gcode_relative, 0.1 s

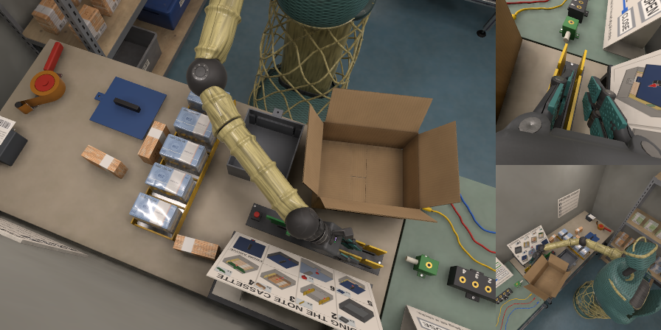R 838 374 102, -1 74 -68, 100 2 0, 28. Base. Camera 1053 153 1207, -31 -14 -94, -37 93 -2

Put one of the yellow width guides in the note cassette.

G91 G1 X0.5 Y0.3 Z0.0
